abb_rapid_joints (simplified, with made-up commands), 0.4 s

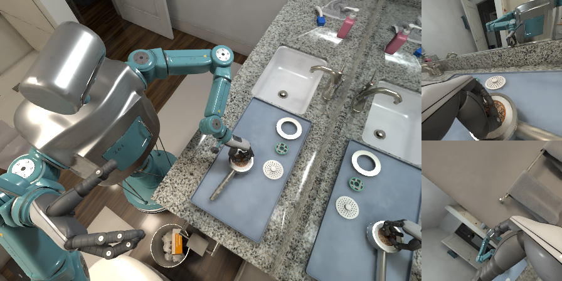R joints 89 28 -14 130 43 -96 128, 463 -141 554, 51 86 9, 86 -51 -2, 96, tips 15 -12 123, 21 106 124, 4 106 125. L joints 86 51 -95 122 27 -80 129, 545 205 43, 33 -30 -89, -76 -65 -6, 0, tips 18 -35 106, 19 -56 108, 7 -43 75. Torso joints 268. Base. Camera 620 -113 879, -26 36 -90, 84 54 -3
T_ROB_R: MoveAbsJ [89.2,28.0,-14.0,130.1,43.0,-95.5,128.4], v10, fine, tool0;
T_ROB_R: g_MoveTo 96.0;
T_ROB_R: Set_thumb [15.0,-12.0,123.1];
T_ROB_R: Set_index [21.2,105.6,124.3];
T_ROB_R: Set_middle [4.0,106.3,125.3];
T_ROB_L: MoveAbsJ [85.8,51.5,-94.6,121.6,27.2,-79.6,129.0], v10, fine, tool0;
T_ROB_L: g_MoveTo 0.0;
T_ROB_L: Set_thumb [17.8,-35.2,105.6];
T_ROB_L: Set_index [18.5,-55.9,108.1];
T_ROB_L: Set_middle [6.6,-43.4,74.5];
Set_torso [268.2];
Set_base [0.0,0.0,0.0];

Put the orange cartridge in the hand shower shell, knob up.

T_ROB_R: MoveAbsJ [89.2,28.0,-14.2,129.9,42.9,-95.4,128.3], v10, fine, tool0;
T_ROB_L: MoveAbsJ [84.3,51.1,-95.1,120.7,25.7,-78.7,129.6], v30, fine, tool0;
T_ROB_L: Set_thumb [17.9,-39.5,106.3];
T_ROB_L: Set_index [18.8,-56.3,108.1];
T_ROB_L: Set_middle [6.6,-43.5,74.7];
